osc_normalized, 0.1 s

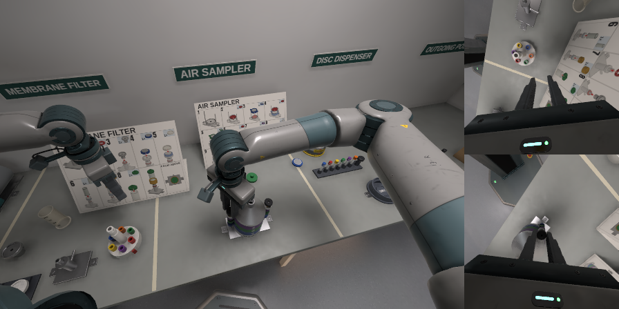R 398 43 147, 0 -1 -100, 63 78 -1, 26. L 405 398 178, 0 0 -100, 64 77 0, 31. Base. Camera 135 11 678, 68 7 -73, 11 -99 0

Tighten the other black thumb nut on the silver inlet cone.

[0.000, -0.001, 0.000, 0.012, -0.001, -0.029, 0.81, 0.000, 0.000, 0.000, 0.000, 0.000, 0.000, 0.51, 0.000, 0.000, 0.000]
